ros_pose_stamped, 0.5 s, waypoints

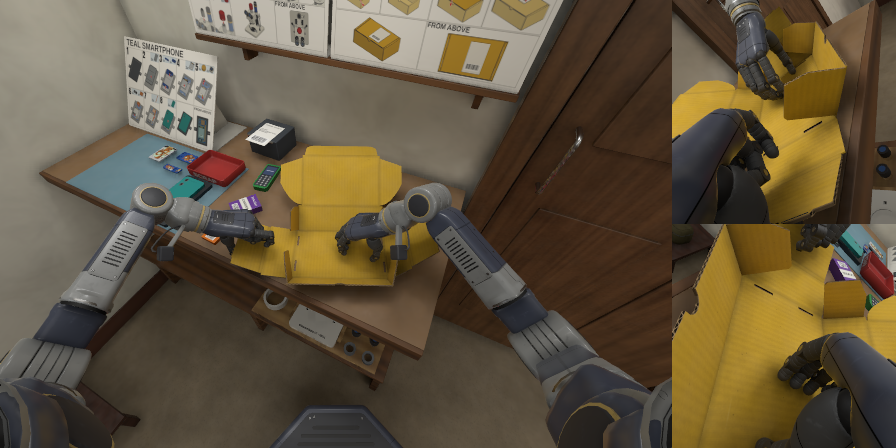R 492 -52 17, 1 0 -100, 32 95 1, 57, tips 15 10 124, 21 82 125, 4 82 125, -13 83 122, -27 85 109. L 490 193 34, 4 -29 -96, -12 95 -29, 29, tips 16 -16 107, 16 -77 107, 6 -44 75, -10 -40 67, -21 -39 60. Base. Head 0 50. Camera 110 7 587, 64 0 -77, 0 -100 0
right_pose: {position: {x: 0.4920, y: -0.0520, z: 0.0170}, orientation: {x: 0.165, y: 0.986, z: 0.002, w: 0.004}}
right_gripper: {position: 0.0569}
right_thumb: {thumb_x: 0.0150, thumb_y: 0.0104, thumb_z: 0.1241}
right_index: {index_x: 0.0208, index_y: 0.0822, index_z: 0.1252}
right_middle: {middle_x: 0.0038, middle_y: 0.0824, middle_z: 0.1251}
right_ring: {ring_x: -0.0126, ring_y: 0.0828, ring_z: 0.1216}
right_little: {little_x: -0.0272, little_y: 0.0848, little_z: 0.1088}
left_pose: {position: {x: 0.4904, y: 0.1932, z: 0.0338}, orientation: {x: -0.063, y: 0.987, z: -0.146, w: 0.012}}
left_gripper: {position: 0.0294}
left_thumb: {thumb_x: 0.0159, thumb_y: -0.0159, thumb_z: 0.1069}
left_index: {index_x: 0.0160, index_y: -0.0772, index_z: 0.1072}
left_middle: {middle_x: 0.0064, middle_y: -0.0435, middle_z: 0.0746}
left_ring: {ring_x: -0.0098, ring_y: -0.0403, ring_z: 0.0666}
left_little: {little_x: -0.0214, little_y: -0.0389, little_z: 0.0598}
base: {forward: 0.0000, left: 0.0000, turn_left: 0.000}
head: {pan: -0.001, tilt: 0.871}

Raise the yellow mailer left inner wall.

right_pose: {position: {x: 0.4914, y: -0.0529, z: 0.0023}, orientation: {x: 0.164, y: 0.986, z: 0.000, w: 0.000}}
right_gripper: {position: 0.0418}
right_thumb: {thumb_x: 0.0142, thumb_y: 0.0159, thumb_z: 0.1247}
right_index: {index_x: 0.0211, index_y: 0.0839, index_z: 0.1253}
right_middle: {middle_x: 0.0037, middle_y: 0.0832, middle_z: 0.1260}
right_ring: {ring_x: -0.0126, ring_y: 0.0833, ring_z: 0.1216}
right_little: {little_x: -0.0271, little_y: 0.0849, little_z: 0.1088}
left_pose: {position: {x: 0.5062, y: 0.1295, z: 0.0900}, orientation: {x: -0.035, y: 0.992, z: -0.117, w: 0.004}}
left_gripper: {position: 0.0286}
left_thumb: {thumb_x: 0.0159, thumb_y: -0.0166, thumb_z: 0.1065}
left_index: {index_x: 0.0160, index_y: -0.0775, index_z: 0.1079}
left_ring: {ring_x: -0.0098, ring_y: -0.0410, ring_z: 0.0661}
left_little: {little_x: -0.0211, little_y: -0.0387, little_z: 0.0603}
base: {forward: 0.0000, left: -0.0002, turn_left: 0.000}
